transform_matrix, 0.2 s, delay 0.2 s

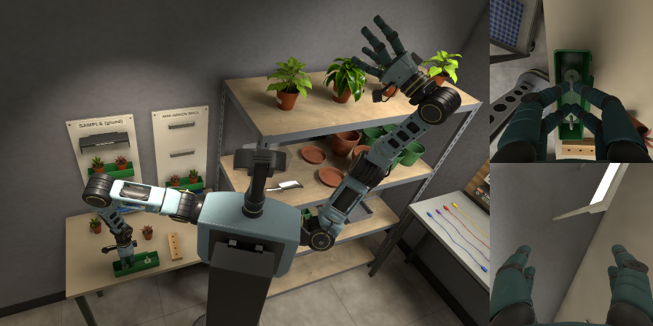R 166 -192 1157, 53 78 32, -65 13 75, 112, tips 19 -66 131, 19 66 131, -19 66 131, -19 -66 131. L 96 508 79, 1 1 -100, 85 52 1, 1, tips 18 9 131, 19 -9 131, -19 -6 130, -19 6 130. Base. Camera -650 2 1421, 75 5 -66, 16 -98 11
right matrix: -0.542 -0.651 0.532 0.166 0.609 0.132 0.782 -0.192 -0.579 0.748 0.325 1.157; gripper: 0.112; thumb: 0.019 -0.066 0.131; index: 0.019 0.066 0.131; middle: -0.019 0.066 0.131; ring: -0.019 -0.066 0.131
left matrix: -0.522 0.853 0.011 0.096 0.853 0.522 0.009 0.508 0.002 0.014 -1.000 0.079; gripper: 0.001; thumb: 0.018 0.009 0.131; index: 0.019 -0.009 0.131; middle: -0.019 -0.006 0.130; ring: -0.019 0.006 0.130
base: 0.000 0.000 0.000

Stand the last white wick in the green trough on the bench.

right matrix: -0.541 -0.651 0.532 0.167 0.610 0.131 0.781 -0.192 -0.579 0.748 0.326 1.157
left matrix: -0.521 0.853 0.011 0.097 0.853 0.521 0.011 0.507 0.003 0.015 -1.000 0.060; gripper: 0.000; thumb: 0.018 0.001 0.128; index: 0.019 0.005 0.125; middle: -0.019 0.004 0.125; ring: -0.019 -0.004 0.125
